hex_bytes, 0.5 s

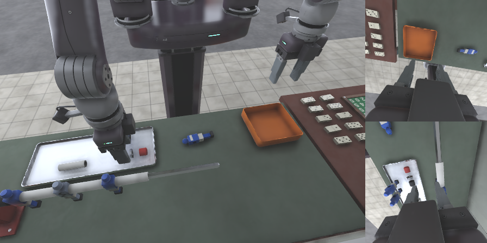R -155 394 227, -1 100 0, 17 0 -99, 44. L 295 336 435, 0 100 -1, -99 0 -16, 56. Base. Camera 1390, -1 78 63, 100 2 0

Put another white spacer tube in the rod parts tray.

82F9ED8DB8008008008848087FF803800800800677800800800
